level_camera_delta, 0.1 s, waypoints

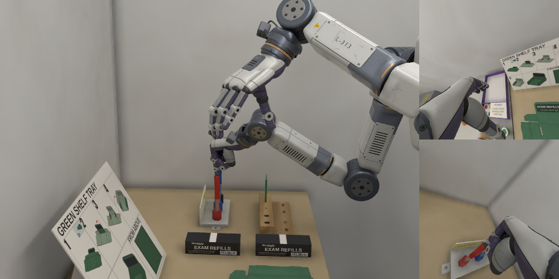R 22 553 1610, -17 97 15, -73 -23 64, 0, tips 21 44 80, 18 45 124, 6 44 75, -10 40 66, -22 39 60. L 61 266 1031, 0 100 0, 92 0 40, 96, tips 15 12 123, 21 -106 124, 4 -106 125, -13 -107 122, -28 -104 102. Base. Camera 718, 0 27 96, 100 0 0

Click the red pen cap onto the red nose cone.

R500516500499501497500t501501500i500501500m500500500r500500500l500500500 L498500501500500500500 B500500500
